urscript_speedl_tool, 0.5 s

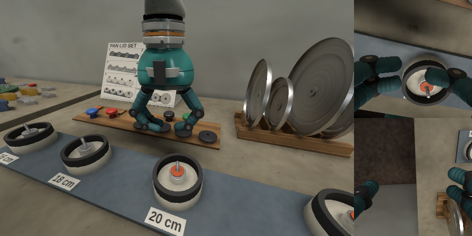R 463 -104 -32, -1 100 0, -95 -1 30, 80, tips 0 -49 145, 12 48 147, -12 48 147. L -18 146 214, 0 100 0, 99 0 -13, 23, tips 0 21 129, 12 -19 130, -12 -19 130. Base. Head 18 29. Camera 234, 0 48 88, 100 0 0

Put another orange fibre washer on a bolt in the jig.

speedl(in_tool([0.000, 0.000, 0.000, 0.00, 0.00, 0.00]), a=5) # right
rq_move(93) # right
set_thumb([0.000, 0.000, 0.000]) # right
set_index([0.000, 0.000, 0.000]) # right
set_middle([0.000, 0.000, 0.000]) # right
speedl(in_tool([0.157, -0.079, 0.000, 0.00, 0.00, 0.71]), a=5) # left
rq_move(208) # left
set_thumb([0.000, 0.000, 0.000]) # left
set_index([0.000, 0.000, 0.000]) # left
set_middle([0.000, 0.000, 0.000]) # left
set_base([0.000, 0.000, 0.000])
set_head([0.00, 0.00])
